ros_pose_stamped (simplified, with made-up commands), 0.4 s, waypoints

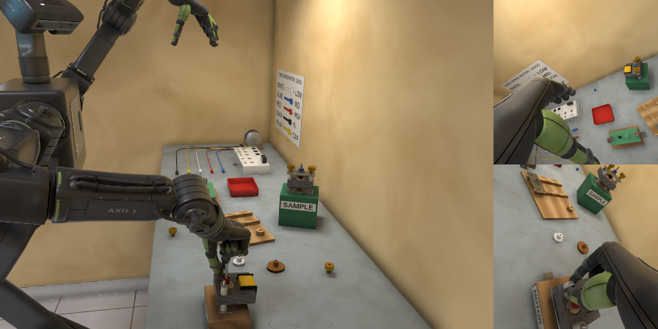R 387 -415 93, 3 3 -100, 74 67 4, 0, tips 16 36 125, 16 58 126, 7 45 65, -10 41 58, -21 41 53. L 423 57 515, 0 0 -100, -99 -14 0, 96, tips 15 12 123, 21 -106 124, 4 -106 125, -13 -107 122, -28 -104 102. Base. Camera 234 -1060 530, 28 91 -32, 96 -29 2
right_pose: {position: {x: 0.3871, y: -0.4149, z: 0.0927}, orientation: {x: 0.405, y: 0.914, z: 0.019, w: 0.008}}
right_gripper: {position: 0.0000}
right_thumb: {thumb_x: 0.0164, thumb_y: 0.0364, thumb_z: 0.1250}
right_index: {index_x: 0.0158, index_y: 0.0581, index_z: 0.1261}
right_middle: {middle_x: 0.0067, middle_y: 0.0447, middle_z: 0.0652}
right_ring: {ring_x: -0.0097, ring_y: 0.0413, ring_z: 0.0584}
right_little: {little_x: -0.0215, little_y: 0.0405, little_z: 0.0533}
left_pose: {position: {x: 0.4229, y: 0.0566, z: 0.5151}, orientation: {x: -0.756, y: 0.654, z: 0.003, w: 0.000}}
left_gripper: {position: 0.0960}
left_thumb: {thumb_x: 0.0151, thumb_y: 0.0120, thumb_z: 0.1231}
left_index: {index_x: 0.0211, index_y: -0.1057, index_z: 0.1242}
left_middle: {middle_x: 0.0040, middle_y: -0.1062, middle_z: 0.1253}
left_ring: {ring_x: -0.0125, ring_y: -0.1069, ring_z: 0.1215}
left_little: {little_x: -0.0281, little_y: -0.1044, little_z: 0.1022}
base: {forward: 0.0000, left: 0.0000, turn_left: 0.000}

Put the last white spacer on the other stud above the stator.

right_pose: {position: {x: 0.3878, y: -0.4149, z: 0.0901}, orientation: {x: 0.405, y: 0.914, z: 0.019, w: 0.007}}
right_thumb: {thumb_x: 0.0144, thumb_y: 0.0444, thumb_z: 0.1220}
right_index: {index_x: 0.0171, index_y: 0.0496, index_z: 0.1236}
right_middle: {middle_x: 0.0067, middle_y: 0.0442, middle_z: 0.0654}
right_ring: {ring_x: -0.0097, ring_y: 0.0415, ring_z: 0.0582}
right_little: {little_x: -0.0211, little_y: 0.0400, little_z: 0.0538}
left_pose: {position: {x: 0.4231, y: 0.0564, z: 0.5151}, orientation: {x: -0.756, y: 0.654, z: 0.003, w: 0.000}}
base: {forward: 0.0000, left: 0.0001, turn_left: 0.000}
